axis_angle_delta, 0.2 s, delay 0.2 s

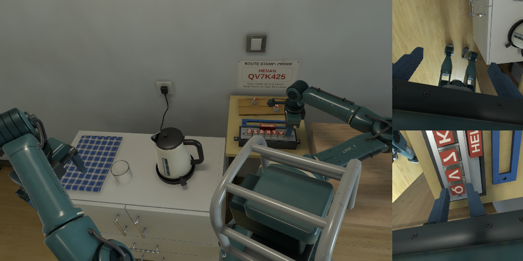R 120 -562 85, 0 0 -100, 36 -93 0, 29. L 506 127 400, 0 0 -100, 0 -100 0, 110. Base. Camera 36 242 934, 37 -56 -74, -88 -48 -8

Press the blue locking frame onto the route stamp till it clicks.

right position: 2.4 -3.4 1.0; rotation: 0.94 -0.30 0.17 0.1; gripper: 5.9
left position: 0.0 0.0 0.0
base: 0.0 0.0 0.0
